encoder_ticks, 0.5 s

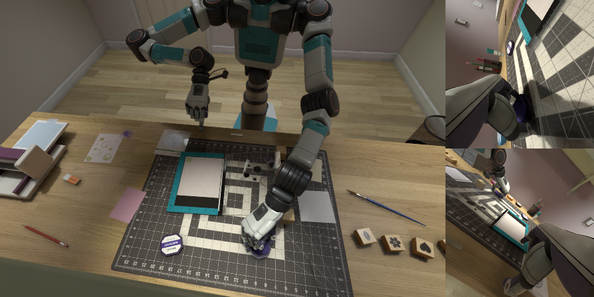R joints 73 54 -76 139 27 -80 73, 483 -99 834, 22 5 -97, 95 20 23, 50, tips 15 0 122, 15 95 121, 7 36 86, -9 31 78, -18 32 70. L joints 71 18 -37 47 47 -52 -54, 819 208 777, 42 32 -85, -59 81 1, 27, tips 15 -14 122, 15 -79 123, 7 -32 69, -8 -29 64, -17 -31 57. Torso joints 266. Camera 970 177 1403, -55 -23 -80, -34 94 -3
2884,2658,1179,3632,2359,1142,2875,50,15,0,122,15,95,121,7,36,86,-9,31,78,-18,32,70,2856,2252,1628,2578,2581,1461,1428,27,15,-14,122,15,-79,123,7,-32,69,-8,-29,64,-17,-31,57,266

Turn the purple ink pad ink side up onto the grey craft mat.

2883,2658,1179,3632,2358,1142,2875,50,15,0,122,15,95,121,7,36,86,-9,31,77,-18,32,71,2858,2250,1627,2575,2581,1462,1428,12,16,-27,120,16,-68,122,7,-32,70,-8,-29,63,-16,-31,57,266
